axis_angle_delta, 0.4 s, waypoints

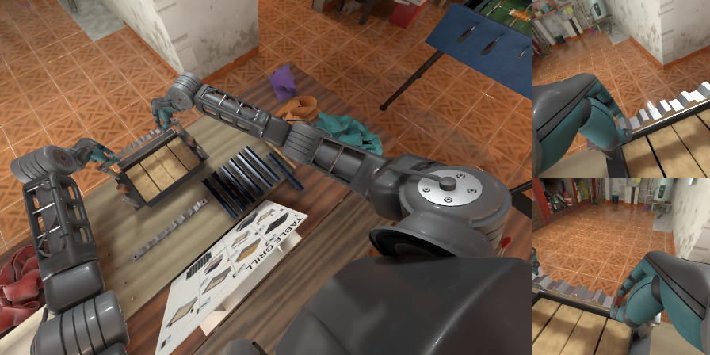R 748 -129 996, 6 50 -87, 99 -14 0, 6, tips 16 33 124, 17 61 125, 7 45 63, -10 43 56. L 773 48 996, -3 -25 -97, -99 12 0, 5, tips 15 -32 124, 16 -61 125, 7 -45 63, -10 -43 55. Base. Head -50 68. Camera 196 -44 1558, 24 -29 -93, -77 -64 0

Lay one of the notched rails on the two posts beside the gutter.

right position: 0.1 0.0 -0.7; rotation: 0.34 -0.36 0.87 0.1; gripper: 0.0; thumb: 0.3 2.8 -1.2; index: 0.4 -2.8 -1.3; middle: 0.0 0.0 0.0; ring: 0.0 -0.1 0.0
left position: 0.0 0.0 -0.6; gripper: 0.0; thumb: 0.3 -2.9 -1.2; index: 0.6 2.9 -1.4; middle: 0.0 0.0 0.0; ring: 0.0 0.0 0.0
base: 0.0 0.0 0.0
